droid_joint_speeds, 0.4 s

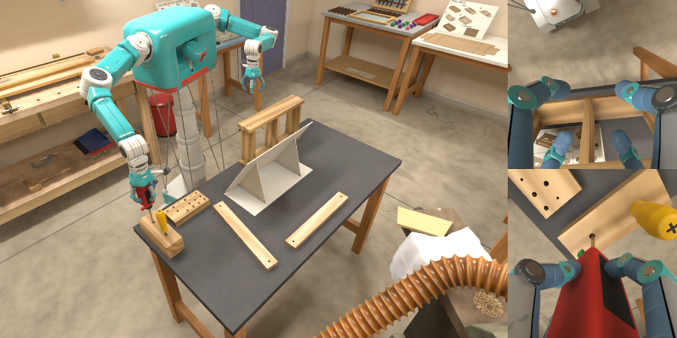R joints 50 85 -76 60 -74 67 -100, 394 -681 216, -2 -2 -100, -11 -99 2, 35, tips 0 -22 122, 23 0 122, 0 26 122, -26 0 122. L joints 64 38 -60 113 76 -99 15, 380 115 280, 0 -1 -100, -38 92 -1, 56, tips 0 35 123, 34 0 123, 0 -35 123, -35 0 123. Torso joints 595. Base. Camera 1122 -1200 1033, -37 67 -65, 87 49 1

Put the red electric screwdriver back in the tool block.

[-0.02, -0.03, 0.00, -0.03, 0.00, -0.02, -0.01, 0.85, 0.000, 0.000, 0.000, -0.002, -0.003, -0.002, 0.000, 0.000, 0.000, 0.000, 0.000, 0.000, 0.00, 0.00, 0.00, 0.00, 0.00, 0.00, 0.00, 0.55, 0.000, 0.000, 0.000, 0.000, 0.000, 0.000, 0.000, 0.000, 0.000, 0.000, 0.000, 0.000, 0.000, 0.000, 0.000, 0.000]
